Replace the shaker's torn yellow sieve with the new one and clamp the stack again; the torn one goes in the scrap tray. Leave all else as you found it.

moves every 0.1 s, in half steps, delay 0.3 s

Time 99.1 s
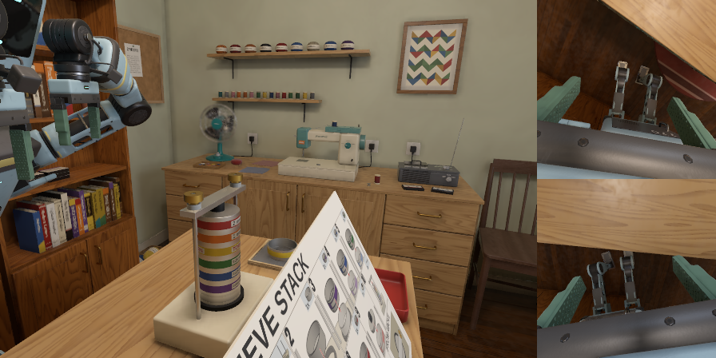C514 R409535358500600501498501400110e390516291 L397529435501600500498500400110e398511503

hold
R500496500 L500496500
R498484500e500488502 L498484500e496484499
R498468500e498474501 L498470500e494468501
R498458500500500498500e495460503 L498458500500500498500e492458500
R500450500e493454504 L498450500e490454498
R500452500e493456504 L500452500e492458498
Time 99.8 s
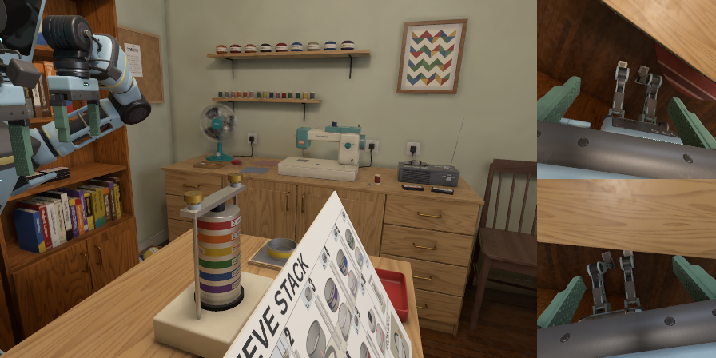C514 R408532358500600501498501400110e390515292 L397527435501600500498500400110e397510503

R500458500e493458503 L500458500e494462501
R500462500e493460503 L500462500e494462501
R500464502e496462501 L500464500e493462503
R498460501e493460503 L500460500e491460502
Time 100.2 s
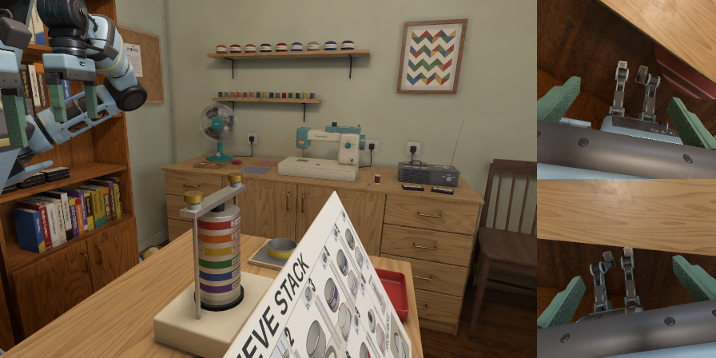C514 R408522358501600501498501400110e389505292 L397516435502600500498500400110e395500502

R500460500e494460501 L500460500e492462500
R500464500e496464501 L498464500e494464501
R500462500e494460501 L500462500e491460502
R500460500e491458502 L502460500e491460502
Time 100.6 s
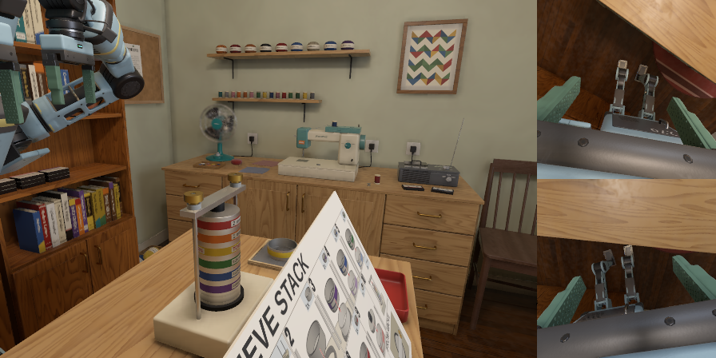C514 R408513358501600501498501400110e387496293 L397507435502600500498500400110e394491502

R500464500e493462503 L502464500e491464502
R502476500e496472501 L502474500e493470504
R504492499500500502500e496482499 L504490501500500502500e497482505
R504502499 L504502499
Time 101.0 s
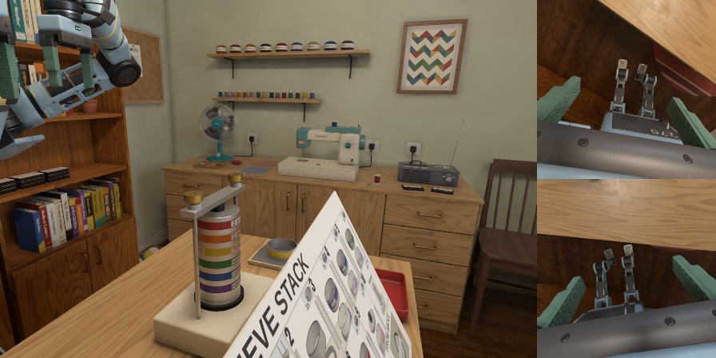C514 R408504358501600501498501400110e386487293 L397499435502600500498500400110e392482502

hold
hold
hold
hold
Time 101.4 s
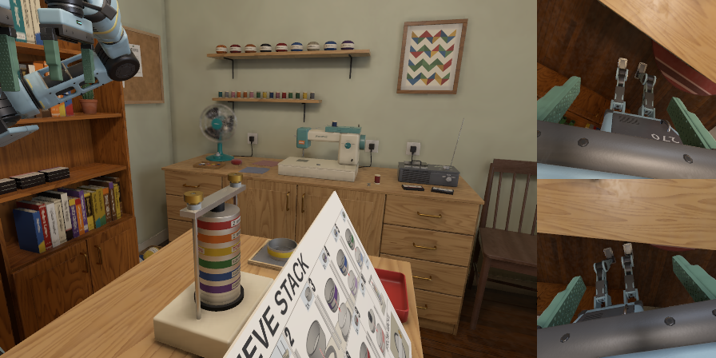C514 R409503358499600500498500400110e385483293 L397498435500600500498500400110e391478503

hold
B501502499
B501504499
B502506499
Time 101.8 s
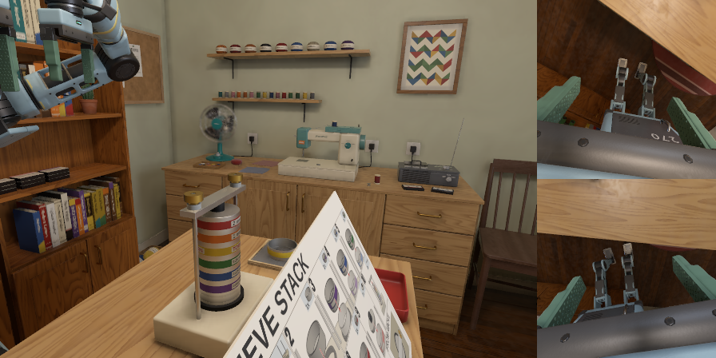C514 R409503358500600500498500400110e385484293 L397497435501600500498500400110e391478503

B502508498
B503510497
B504512497
B504514497
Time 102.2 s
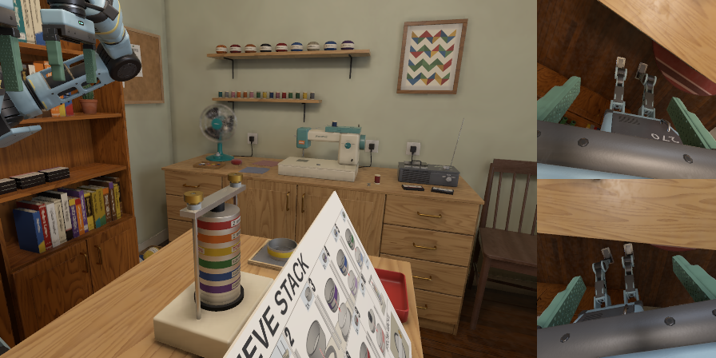C514 R409503359500600501498501400110e385483294 L398497437501600500498500400110e392478504

B504515496
B505517495
B506519495
B507521494
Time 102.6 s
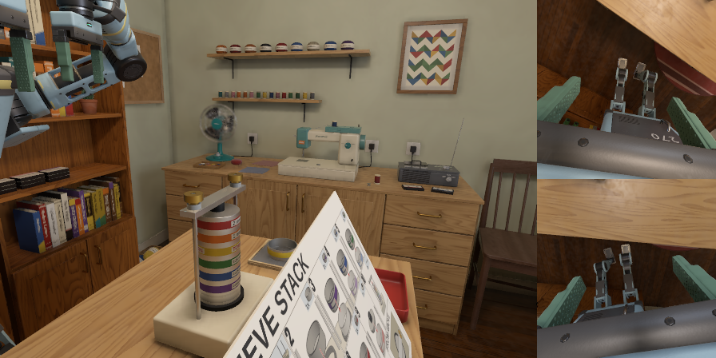C514 R411503364500600501497501400110e386483299 L400497441501600500497500400110e395478509

B507522494
B507524494
B507525493
B508527493
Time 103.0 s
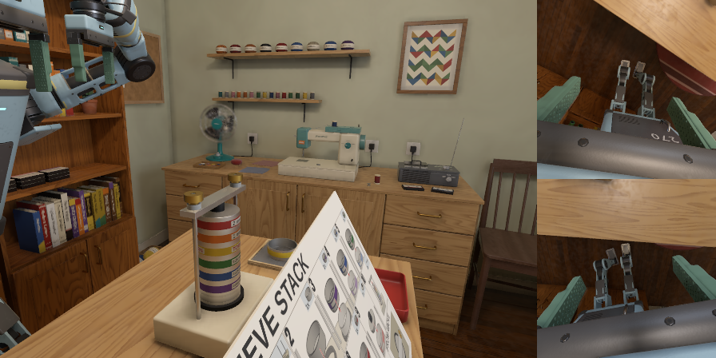C514 R413503371500600501495501400110e387483306 L404497448501600500495500400110e399478515

B509528493
B509530492
B509531491
B510532491
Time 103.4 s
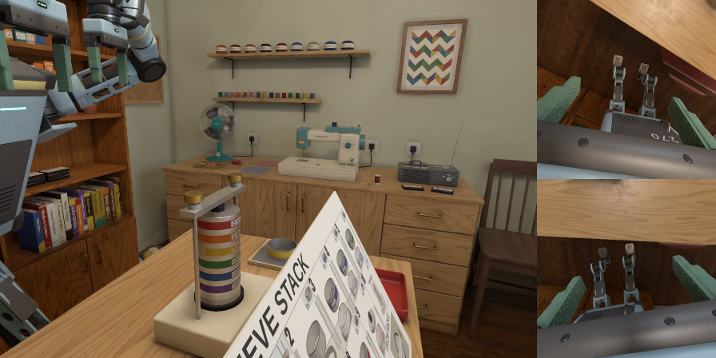C514 R415502379500600501493501400110e389483315 L407497456501600500493500400110e405478525

B511533491
B511535491
B511536491
B511536491
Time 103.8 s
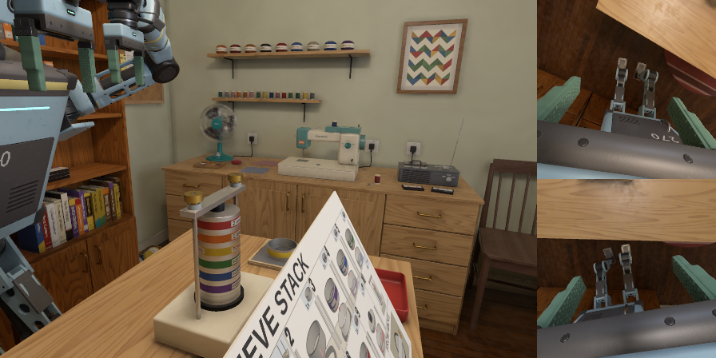C514 R419502391500600501490501400110e391483327 L414497469501600500490500400110e413478536

B511536490
B511537490
B512539490
B512539490
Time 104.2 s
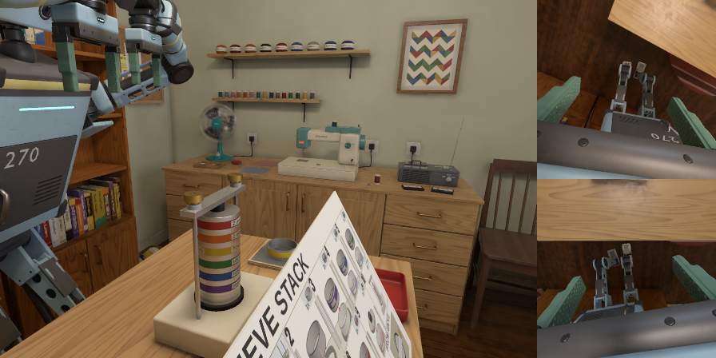C514 R425502404500600500488500401110e394483340 L421497482501600500487500401110e422478548

B512539489
B512540489
B512540489
B512540490
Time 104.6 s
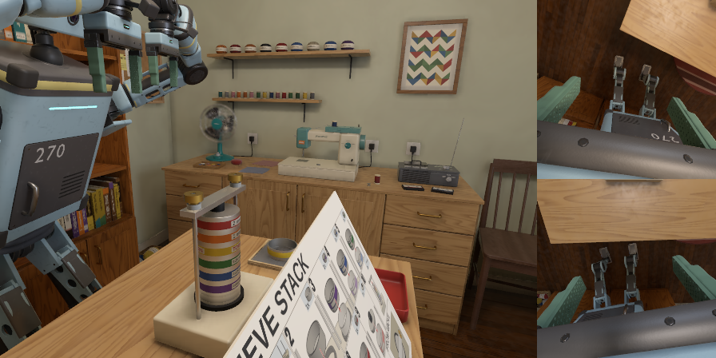C514 R430502417500600500484500401110e398483354 L430497495501600500484500401110e432478562

B513540490
B513540489
B512540489
B512540489
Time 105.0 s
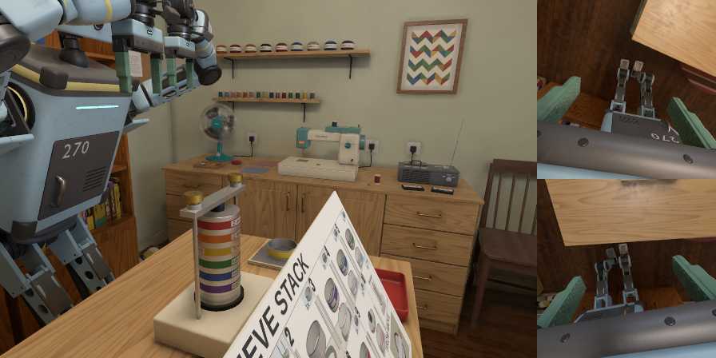C514 R436502431500600501481500402110e402483369 L438497509501600500481500402110e443478575

B512539490
B512538490
B512538490
B512538490
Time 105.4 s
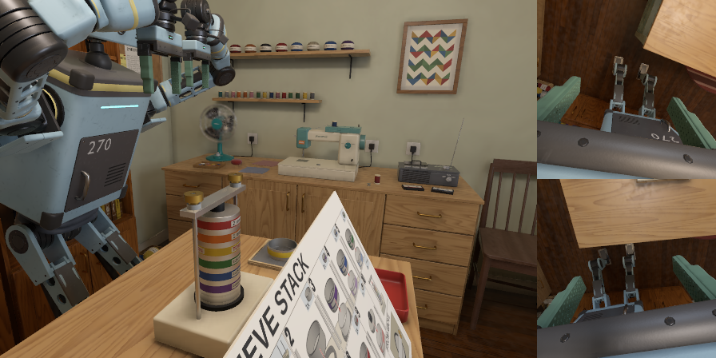C514 R443502444500600501478500402110e407483384 L448497522501600500478500403110e454478588

B511537490
B511536490
B511535491
B510534491
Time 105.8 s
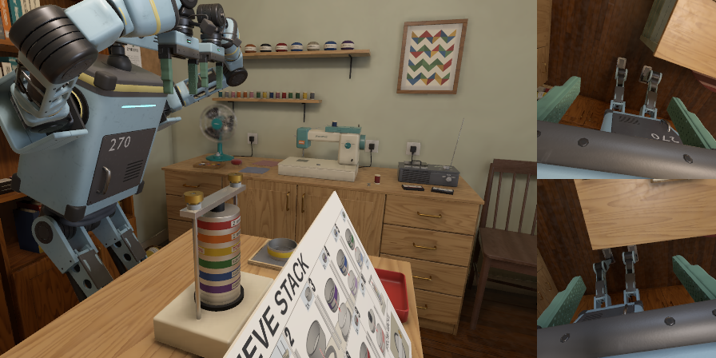C514 R450503456500600501475500403110e412483397 L457497534501600500475500403110e466478600

B510533491
B510532491
B510531492
B509530492
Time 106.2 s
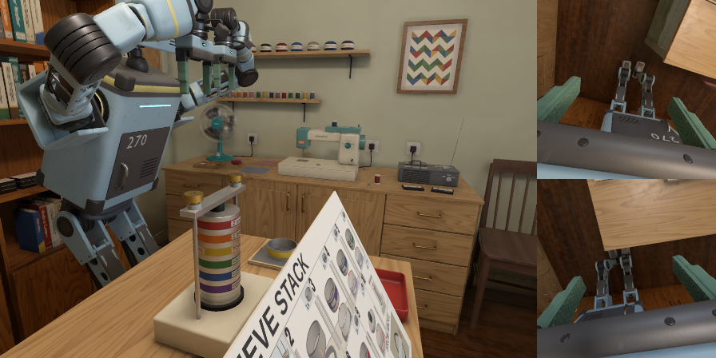C514 R457503468500600501472500404110e417483410 L466497545501600500472500404110e477478611

L500500500 B508528493
B508527493
B508526493
B507524493
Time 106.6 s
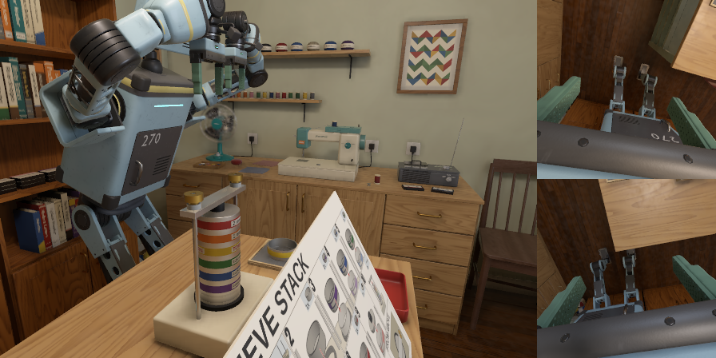C514 R463503477500600501470500405110e421483421 L474497555501600500470500405110e487478621

B507522494
B506520495
B506519495
B505517495
